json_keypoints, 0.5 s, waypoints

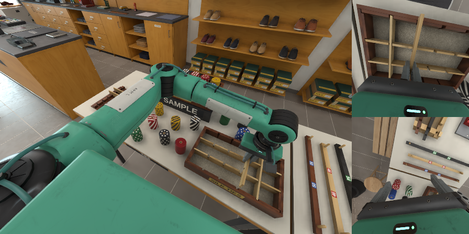R 703 -423 262, 0 1 -100, -92 -40 0, 110. L 438 -124 84, 0 0 -100, 10 100 0, 5. Base. Camera 127 31 562, 61 30 -74, 43 -90 0
{"right": {"points": [703.7, -424.3, 381.7, 763.0, -397.5, 261.7, 643.7, -449.3, 261.7]}, "left": {"points": [437.6, -124.1, 204.1, 439.1, -111.2, 84.2, 436.6, -136.4, 84.1]}, "base": [0.0, 0.0, 0.000]}

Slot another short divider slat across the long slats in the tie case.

{"right": {"points": [703.8, -423.1, 382.0, 763.0, -396.6, 262.0, 643.8, -448.4, 262.0]}, "left": {"points": [439.9, -122.1, 198.7, 439.3, -111.8, 78.7, 437.3, -132.1, 78.7]}, "base": [-0.2, 0.2, 0.000]}
